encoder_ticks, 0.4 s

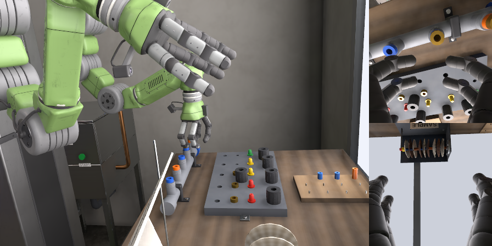R joints 30 -4 54 100 66 -121 -64, 568 -362 367, 82 0 -57, 0 100 0, 126, tips 18 -74 147, 18 74 147, -18 74 147, -18 -74 147. L joints -13 -20 54 80 117 152 22, 431 120 78, -1 0 -100, 29 96 0, 40, tips 18 28 131, 18 -28 131, -18 -27 131, -18 27 131. Torso joints 732. Base. Camera 613 -794 409, -22 94 -26, 97 20 -10
2391,1999,2662,3184,2796,675,1323,126,18,-74,147,18,74,147,-18,74,147,-18,-74,147,1905,1820,2661,2959,3374,3775,2301,40,18,28,131,18,-28,131,-18,-27,131,-18,27,131,732,0,0,2048

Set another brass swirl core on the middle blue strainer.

2393,1996,2664,3186,2799,673,1325,126,18,-74,147,18,74,147,-18,74,147,-18,-74,147,1883,2093,2487,2796,3495,3626,2320,39,18,27,131,18,-28,131,-18,-28,131,-18,28,131,732,0,0,2048
